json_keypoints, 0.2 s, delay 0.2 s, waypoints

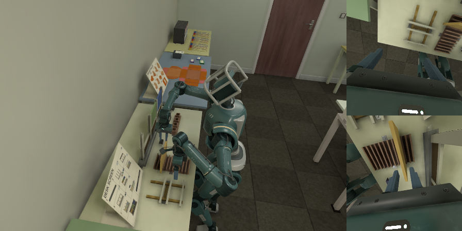R 414 53 224, 0 0 -100, 100 0 0, 29. L 269 420 353, 0 0 -100, 0 -100 0, 110. Base. Camera 198 1313 1342, 10 -81 -58, -99 -16 5
{"right": {"points": [414.1, 52.7, 343.9, 389.4, 52.6, 224.0, 438.0, 52.6, 223.8]}, "left": {"points": [269.2, 419.7, 472.7, 269.2, 354.7, 352.7, 269.0, 484.7, 352.7]}, "base": [0.0, 0.0, 0.000]}

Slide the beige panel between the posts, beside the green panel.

{"right": {"points": [404.2, 70.7, 265.5, 379.6, 70.5, 145.6, 428.2, 70.8, 145.5]}, "left": {"points": [269.2, 419.6, 472.6, 269.3, 354.6, 352.7, 269.0, 484.6, 352.6]}, "base": [0.0, 0.2, 0.000]}
